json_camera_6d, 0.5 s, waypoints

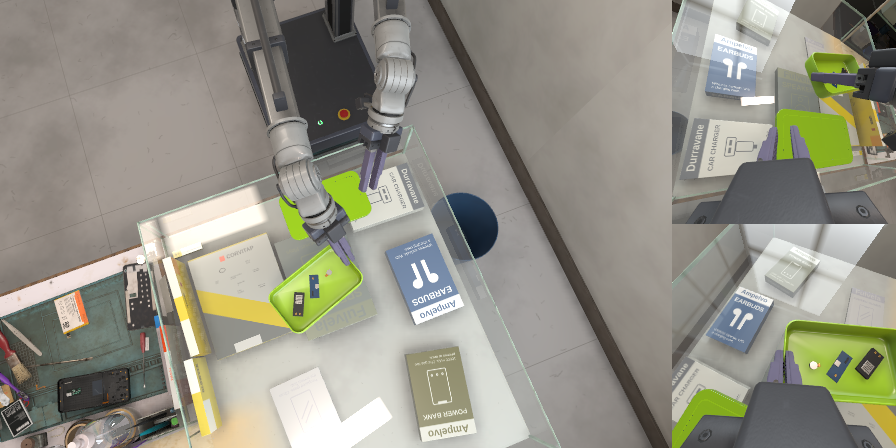R 24 71 997, 37 62 69, -77 62 -15, 2. L 70 -85 1018, -17 80 57, -80 22 -55, 18. Camera 1013, 0 -24 -97
{"right": {"position": [0.024, 0.071, 0.997], "rotation": [0.523, 0.476, -0.707, -0.770, 0.620, -0.152], "gripper": 0.002}, "left": {"position": [0.070, -0.085, 1.018], "rotation": [0.570, 0.552, -0.608, -0.804, 0.224, -0.550], "gripper": 0.018}}

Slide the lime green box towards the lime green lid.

{"right": {"position": [0.028, 0.063, 0.999], "rotation": [0.492, 0.501, -0.712, -0.800, 0.583, -0.143], "gripper": 0.023}, "left": {"position": [0.070, -0.085, 1.018], "rotation": [0.570, 0.552, -0.609, -0.804, 0.224, -0.550], "gripper": 0.018}}
